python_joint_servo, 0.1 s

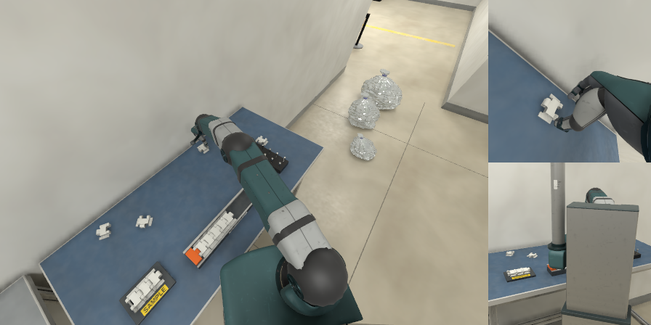R joints -17 78 43 23 -16, 794 236 925, 5 -16 -99, 86 50 -3, 33, tips 15 14 124, 15 80 126, 6 44 74. Torso joints 768. Base. Camera 14 159 1713, 60 -12 -79, -19 -98 0
arm.servo_j([-0.304, 1.355, 0.758, 0.398, -0.283])
arm.gripper.move(0.033)
arm.move_thumb(0.015, 0.014, 0.124)
arm.move_index(0.015, 0.080, 0.126)
arm.move_middle(0.006, 0.044, 0.074)
torso.move(0.768)
base.move(0.000, 0.000, 0.000)

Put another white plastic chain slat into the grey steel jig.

arm.servo_j([-0.311, 1.381, 0.767, 0.312, -0.387])
arm.move_thumb(0.015, 0.013, 0.124)
